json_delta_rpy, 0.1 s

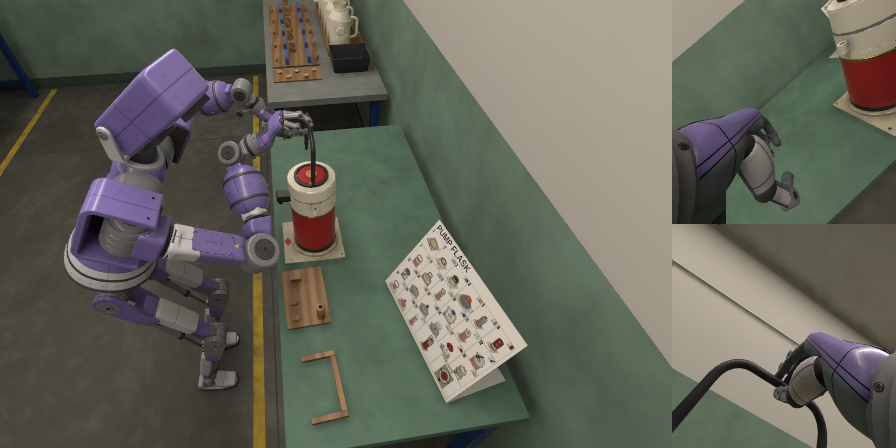R 502 99 504, 97 4 -22, 22 0 98, 8, tips 15 36 124, 24 59 126, 6 60 125, -11 43 55. L 401 431 232, 1 0 -100, -98 18 -1, 28, tips 17 -17 106, 16 -76 108, 6 -44 74, -10 -40 66. Base. Camera 448 -818 1122, 10 66 -75, 99 -14 0

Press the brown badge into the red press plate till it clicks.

{"right": {"position": {"x": -2.1, "y": 1.3, "z": -6.1}, "rotation": {"roll": 0.2, "pitch": -0.7, "yaw": -0.4}, "grip": 0.00}}
